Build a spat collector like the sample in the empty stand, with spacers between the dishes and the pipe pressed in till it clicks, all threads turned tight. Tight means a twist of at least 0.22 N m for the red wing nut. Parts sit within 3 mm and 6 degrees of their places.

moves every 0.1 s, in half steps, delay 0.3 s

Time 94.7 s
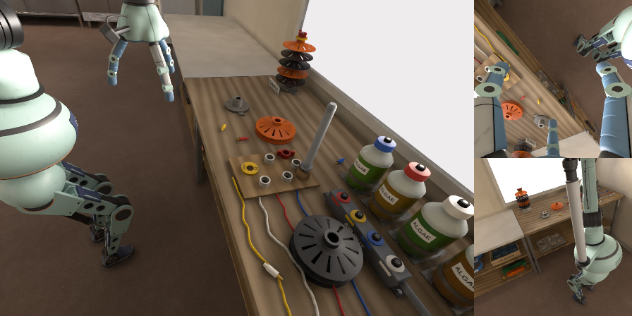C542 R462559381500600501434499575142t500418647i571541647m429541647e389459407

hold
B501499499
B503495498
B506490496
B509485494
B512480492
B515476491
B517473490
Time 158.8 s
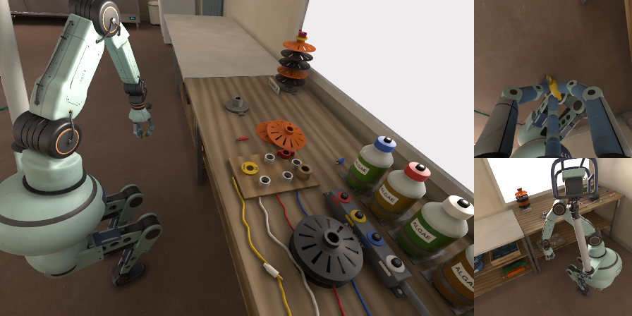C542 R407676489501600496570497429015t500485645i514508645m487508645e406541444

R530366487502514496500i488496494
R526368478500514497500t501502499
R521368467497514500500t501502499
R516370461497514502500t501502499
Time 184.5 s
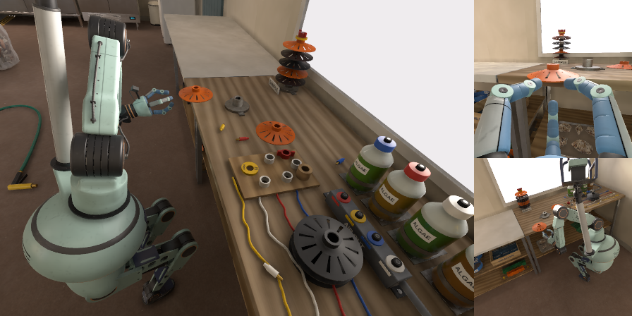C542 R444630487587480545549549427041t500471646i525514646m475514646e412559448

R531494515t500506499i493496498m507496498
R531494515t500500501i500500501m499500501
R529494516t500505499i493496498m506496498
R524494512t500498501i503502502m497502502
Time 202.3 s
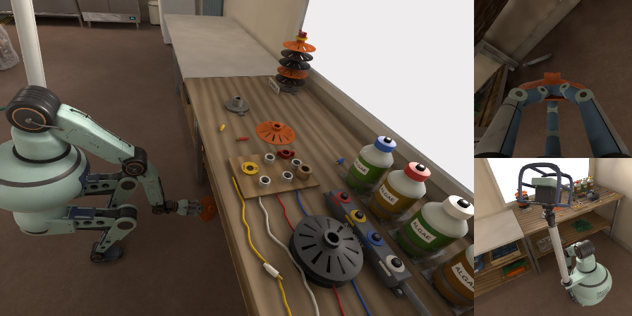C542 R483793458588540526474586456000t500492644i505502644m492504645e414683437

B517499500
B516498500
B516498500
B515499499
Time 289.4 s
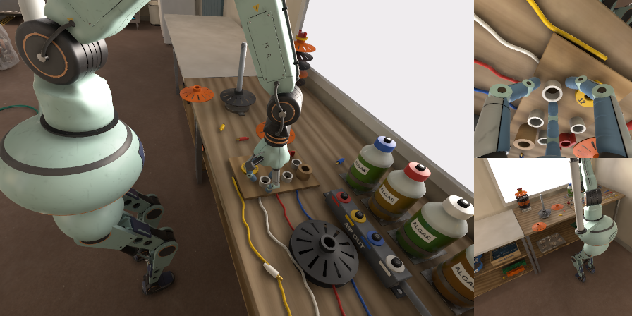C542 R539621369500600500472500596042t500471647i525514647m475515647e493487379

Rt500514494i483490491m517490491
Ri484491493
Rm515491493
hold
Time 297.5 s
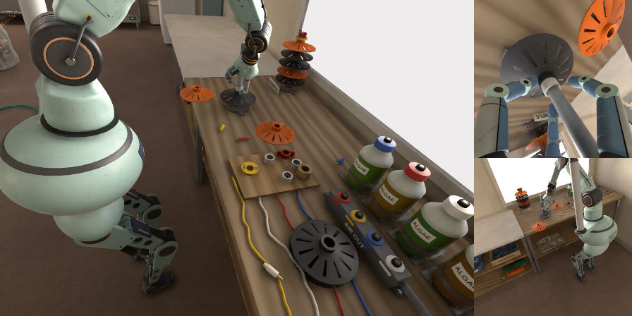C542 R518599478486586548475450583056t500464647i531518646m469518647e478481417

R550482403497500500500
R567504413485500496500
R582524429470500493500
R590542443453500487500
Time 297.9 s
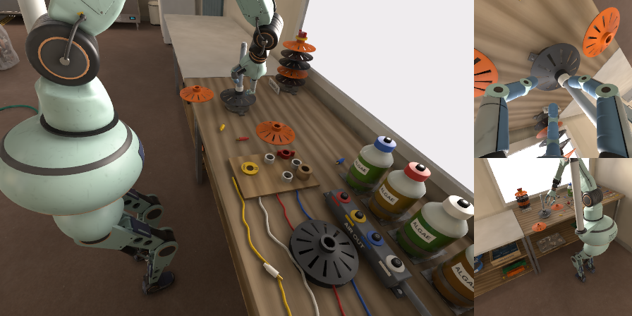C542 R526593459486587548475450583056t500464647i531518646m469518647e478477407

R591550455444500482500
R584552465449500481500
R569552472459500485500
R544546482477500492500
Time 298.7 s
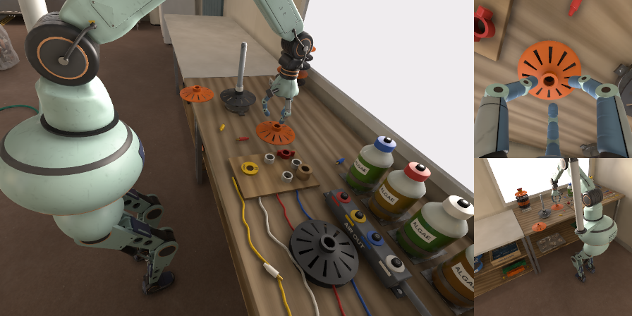C542 R555610439499600500472500596056t500464647i531518646m469518647e493495413

hold
hold
hold
R501500502
hold
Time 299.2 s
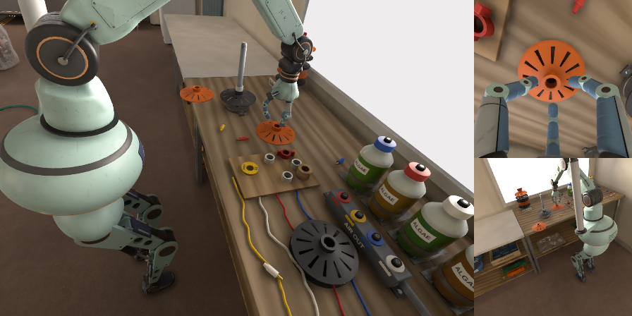C542 R556611439500600500472500596056t500464647i531518646m469518647e493495413

R500502500
hold
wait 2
R502510499
R503520498
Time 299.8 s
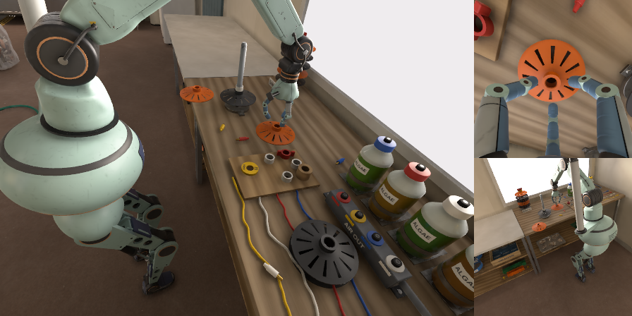C542 R556611439500600500472500596056t500464647i531518646m469518647e493496413

R503530498
R502532499
R502530499
R500522500
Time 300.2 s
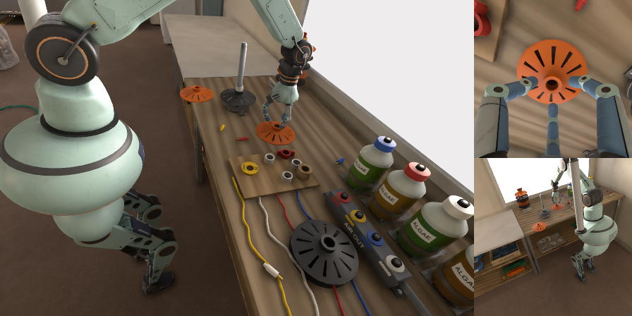C542 R556615439500600500472500596056t500464647i531518646m469518647e494498414

R500512500
hold
hold
Rt500506500i496498500m505497500
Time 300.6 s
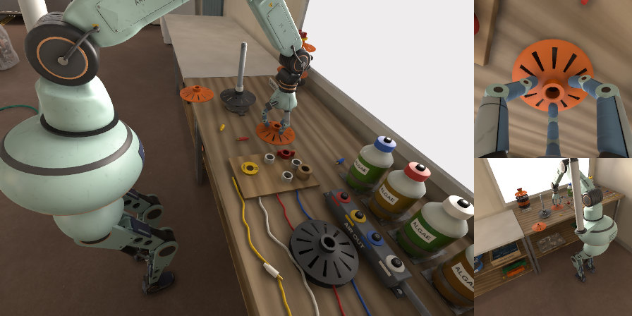C542 R556620439500600500472500596056t500464647i531518646m469518647e496501414

Rt500512500i490495500m510494500
Rt500512500i490494500m510494500
Rt500511500i490494500m510494500
Rt500505500i495497500m505497500
R500500500t500503499i497499499m504497498
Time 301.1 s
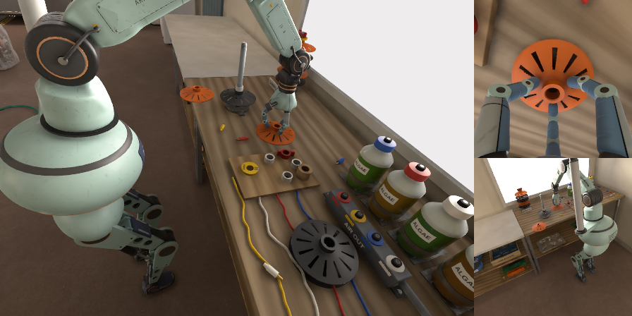C542 R556620439500600500472500596042t500472647i526515646m475515647e496501414

Rt500508496i491495496m510494495
Rt500513493i485491492m516490491
Rt500513494i484491492m517490491
hold
hold
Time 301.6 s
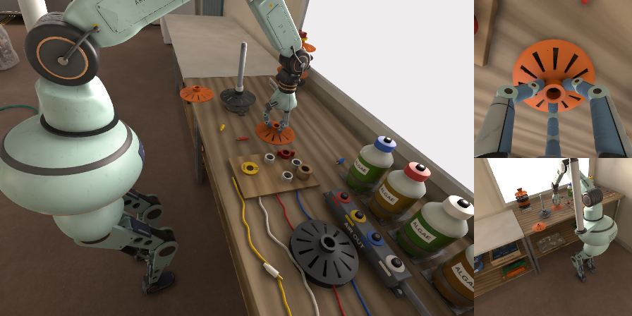C542 R556620439500600500472500596033t500477647i522513646m479512647e496501414

R500484500
R500462500
R498436504
R493414508
R485396516
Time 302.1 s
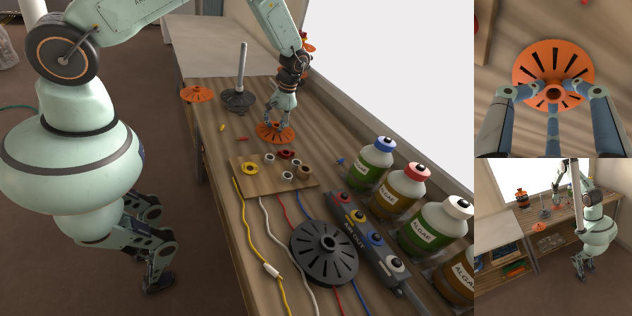C542 R556618439500600500472500596032t500477646i522512646m479512646e495499414

R476390525
R471388534
R467388537
R467390537
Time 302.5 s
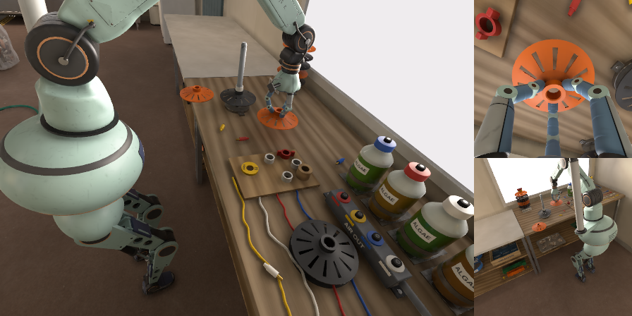C542 R554598441500600500472500596032t500477646i522512646m479512646e486487412

R466390538
R464394542
R460398544500502500500
R450410554
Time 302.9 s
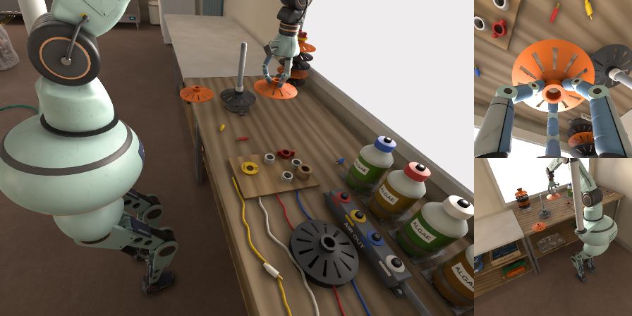C542 R547573449500600500472500596032t500477646i522512646m479512646e475476412

R440426567
R428460578
R423490584
R430510577
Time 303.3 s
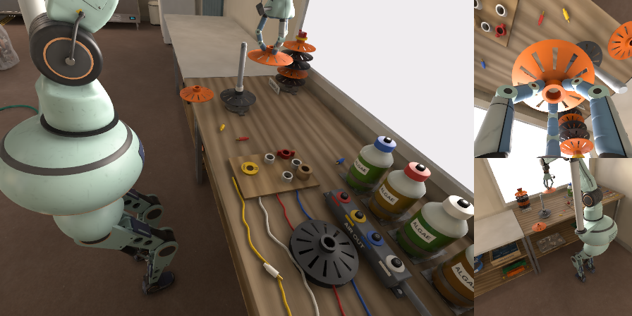C542 R536552460500600500472500596032t500477646i522512646m479512646e466471413

R442518563
R466526538
R486530515
R497520502
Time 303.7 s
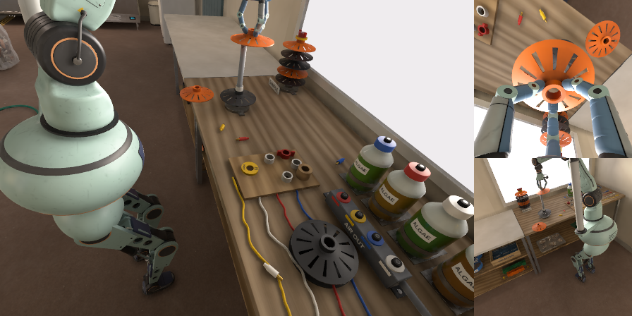C542 R521550477500600499472501596032t500477646i522512646m479512646e461470419

hold
R502500499
hold
hold
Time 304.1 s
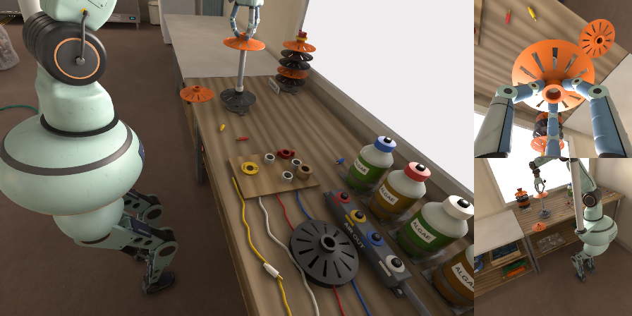C542 R518555481500600500472500596032t500477646i522512646m479512646e461471420

hold
R499508498t500510496i487493494m513493494
R500518497t500508497i489495495m511494495
R500524497t500507497i490496496m509495496
R500526500t500506498i491496497m508495497
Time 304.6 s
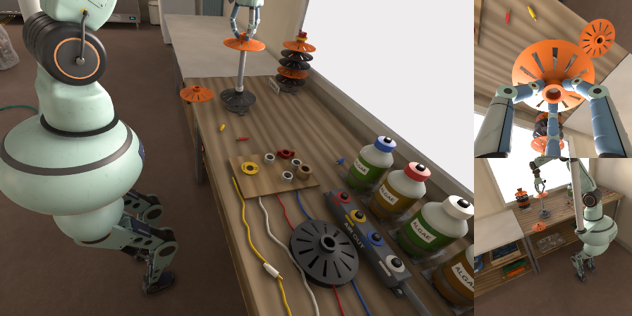C542 R518555481500600500472500596032t500477646i522512646m479512646e461471420

R500536500i492496497
R500550500t500505498i493496497m508496497
R500564500m507496497
R500566500i493497497
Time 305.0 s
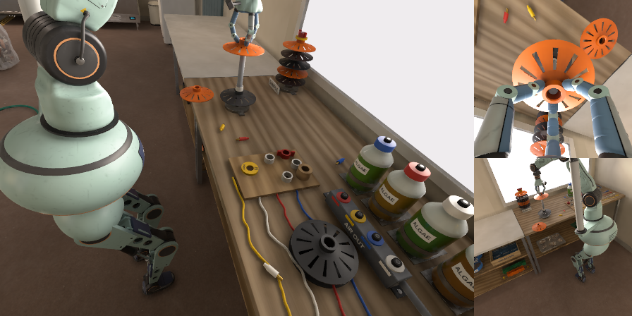C542 R518561481500600500472500596033t500476646i522513646m478512646e462472421

R500560500t500505498
R500548500503498500500i494497498m507497498
R500530497512498503500
R500514497522500506500
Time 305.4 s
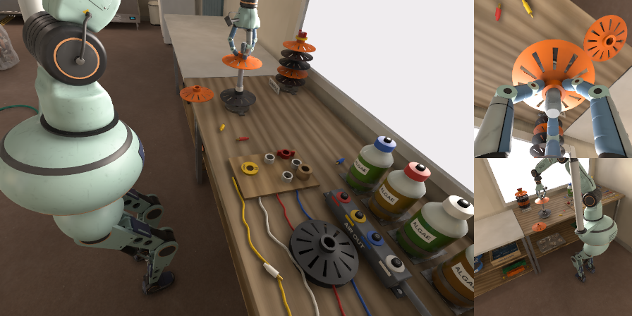C542 R518574480500600500472500596033t500476646i522513646m478512646e465476424

R501502494529500509500
R501496494533500511500m506497498
R501494494536500511500
R501496494536500511500
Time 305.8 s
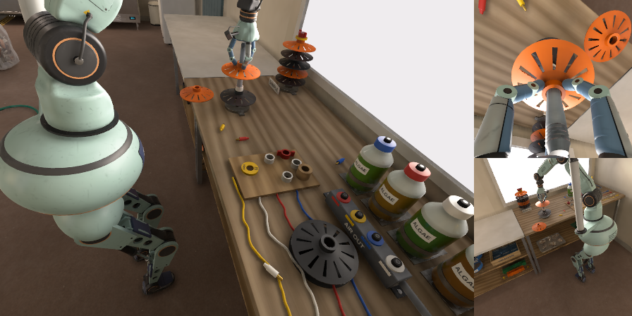C542 R518580480497599511472489595034t500476646i522513646m478513647e466475420

R501498492536500511500
R502500493534500512500
R500514497520500507500t500503499m508496496
R500528500t500503499i498498499m504497498
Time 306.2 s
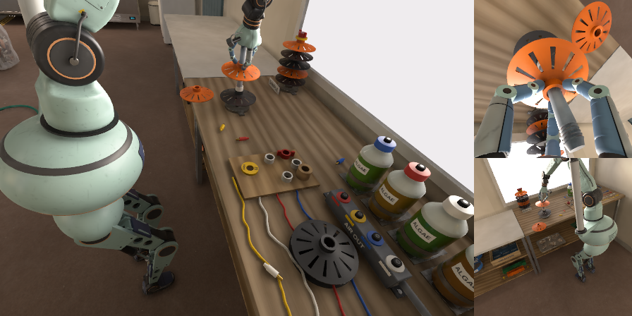C542 R518579480489593536474462589034t500476646i523513646m477513647e468472414

R498538501503500500500i499499500
R498544501t500503500i501500501m501499500
R498548501i500500501
R498546501t500504499i499499499m503499499
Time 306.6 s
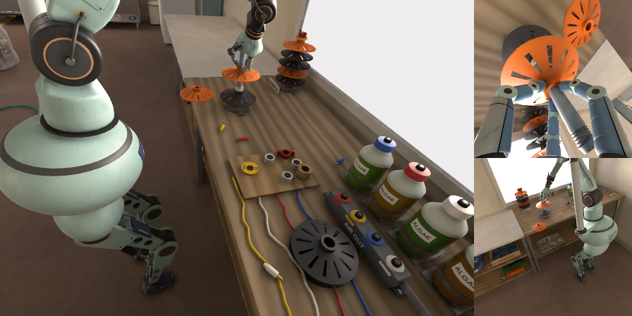C542 R518582479486587548476450583026t500478645i518510645m482510645e471474413

R498540501t500505499i497498499m504498499
R498530501t500504499i498499499m503498499
Rt500501500i499500500m501499500
R498500501t500498500i501501501m499501500
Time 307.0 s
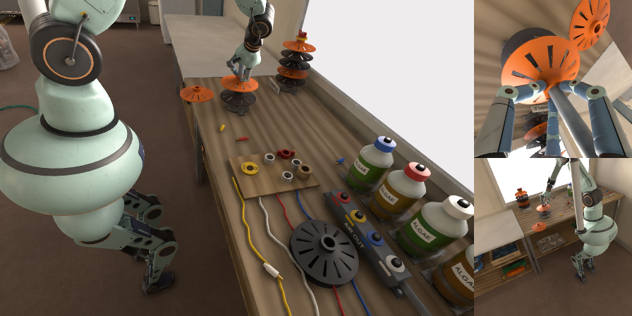C542 R518592479486586548476450583026t500478646i518510645m482511645e475479416

Rt500496500i504502501m497502500
Rt500495500i505503501m495503500
Rt500487499i511506500m489506500
Rt500489500m490506501
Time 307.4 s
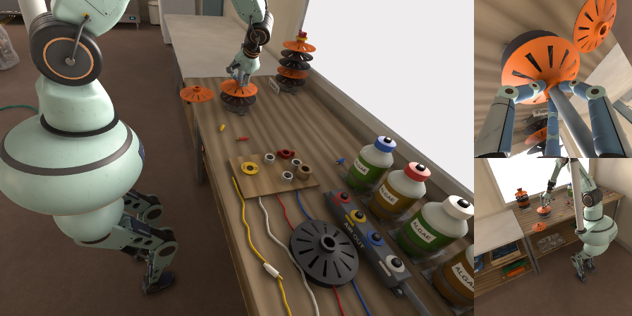C542 R518595479486586548476450583028t500477647i518511646m481511646e476479416

Rt500493500i508505500
hold
R502488496
R504474489
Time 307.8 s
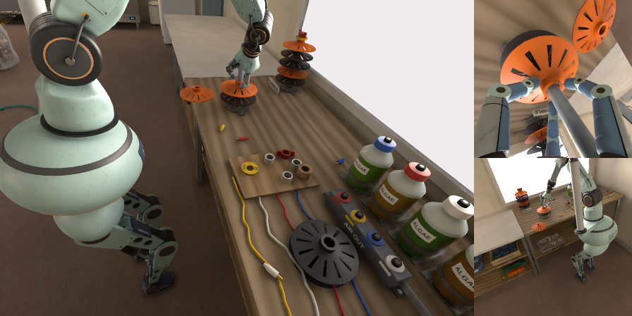C542 R518595479486586548476450583051t500465646i528516646m471517646e476479416

R513466463m499500500
R520464430
R529468404
R534478391498500501500
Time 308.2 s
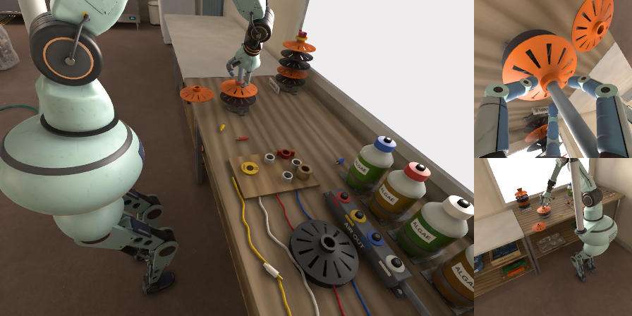C542 R519591477486586548476450583055t500464646i531518646m470518647e474477413

R536496384493496498500
R538516383490492493500t500502500i499499501m502499500
R537530388483484487500i498499500m503498499
R536538391475478483500t500501500i500499500m501500500
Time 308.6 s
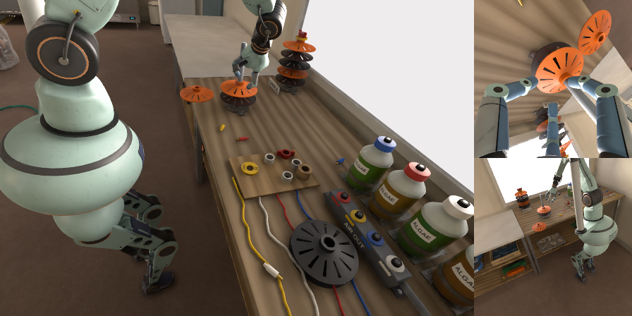C542 R525585456486587548475450583055t500464646i531518646m469518647e474473403

R536542391467472479500t500503499i496498499m504498499
R536544391465468479500t500501500i499500500m501500500
R538546393463466480500t500503499i496498499m504498499
R538548393465468483500t500500501i500500501m500500501
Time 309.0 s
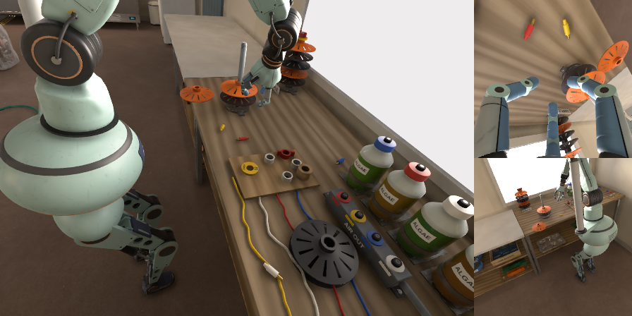C542 R533592430490594534460465585052t500466646i530517646m471517646e478474397

R533550403472476489500t500503499i496497499m504498499
R530550416478482491500t500499501i500500501m499500501
R523546441486490495500t500500501
R512538469493496498500t500499501m498501501
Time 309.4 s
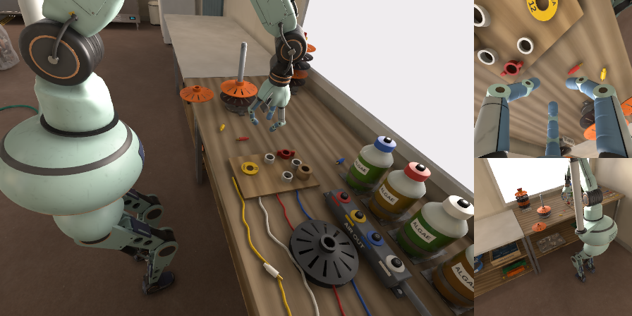C542 R541602406497600508438492578047t500468646i527516646m473516646e484478394

R505524486
hold
R500502500
hold
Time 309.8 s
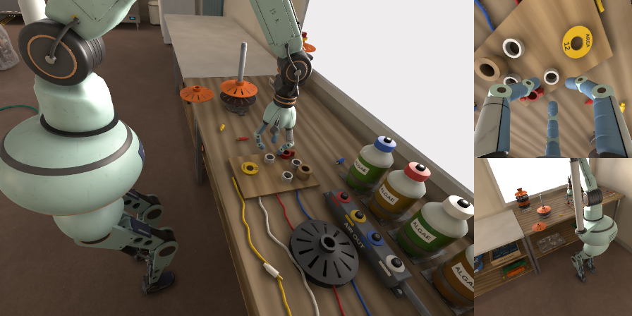C542 R545611394499600500433499574047t500468647i527516647m473515647e489483392

hold
R500508500
R499520498
R500530500
R500538500
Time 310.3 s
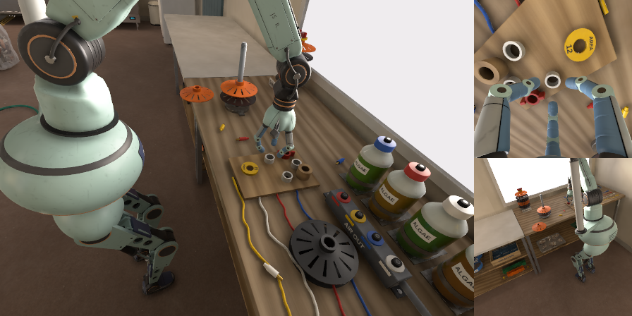C542 R545612394500600500433500574047t500468647i527516647m473516647e490484392

R500536500
R500528500
R500516500
R500506500
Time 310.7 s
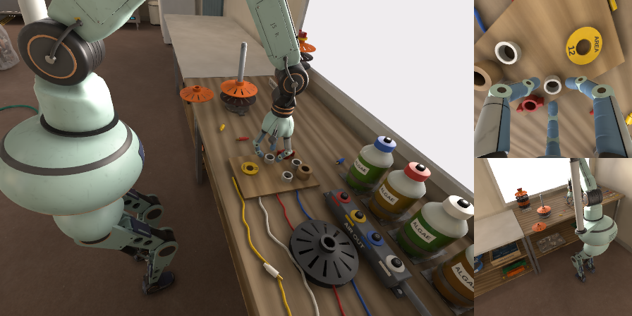C542 R545619394500600500433500574047t500468647i527516647m473516647e493488392

hold
Rt500509500i492495500m507496500
Rt500513500i489494500m511494500
Rt500502499i497498499m503499499
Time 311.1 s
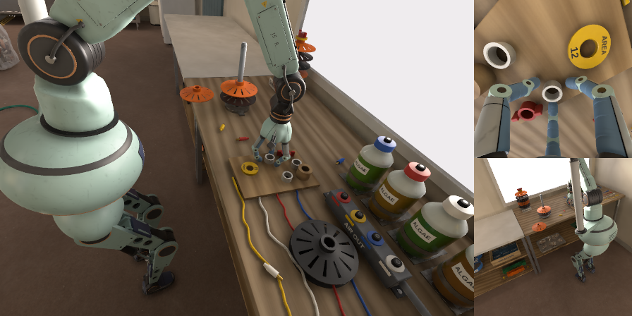C542 R545621394500600500433500574047t500468647i527516647m473516647e494489393

Rt500506498i492495497m508495497
Rt500511496i487492494m513492494
Rt500516495i482490492m518489492
Rt500513495
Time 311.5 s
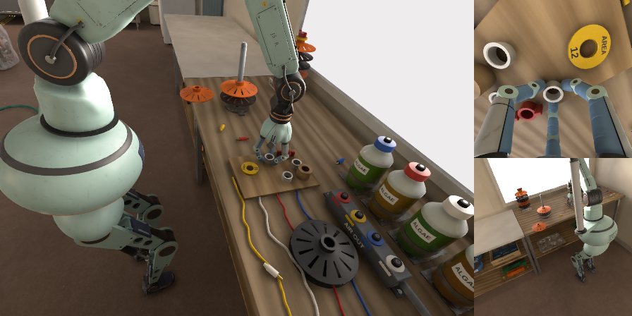C542 R545622394500600500433500574031t500476646i520511646m480512646e494489393

hold
Rm516491492
hold
hold
R500482500
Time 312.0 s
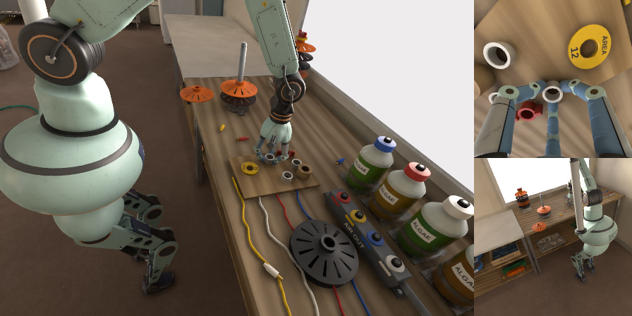C542 R545622394500600500433500574025t500479646i518510646m482510646e494489393

R500462500
R496438508
R494420522
R486412548500502500500
R478414571500506500500
